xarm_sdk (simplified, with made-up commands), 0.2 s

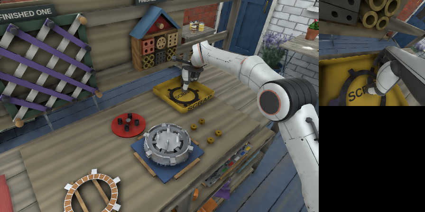R 844 -293 22, 6 13 -99, 73 -68 -5, 30, tips 23 32 154, 23 105 156, 9 62 105, -14 58 90, -31 55 83. Base. Camera 238 390 614, 59 -51 -63, -63 -77 3
arm.set_servo_cartesian([843.7, -292.7, 21.7, -177.2, -7.6, 46.5])
arm.set_gripper_position(187)
arm.move_thumb(23.0, 32.4, 154.2)
arm.move_index(22.7, 105.4, 156.0)
arm.move_middle(9.2, 61.8, 104.6)
arm.move_ring(-13.9, 58.2, 90.3)
arm.move_little(-30.6, 55.0, 83.0)
base.move(0.0, 0.0, 0.0)

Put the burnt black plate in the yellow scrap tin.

arm.set_servo_cartesian([843.7, -293.1, 25.4, -177.2, -7.6, 46.5])
arm.set_gripper_position(175)
arm.move_thumb(23.6, 32.1, 154.4)
arm.move_index(22.7, 101.4, 156.0)
arm.move_middle(9.2, 61.8, 105.1)
arm.move_ring(-14.7, 58.2, 91.8)
arm.move_little(-29.7, 55.0, 85.0)
base.move(0.1, 0.0, 0.0)
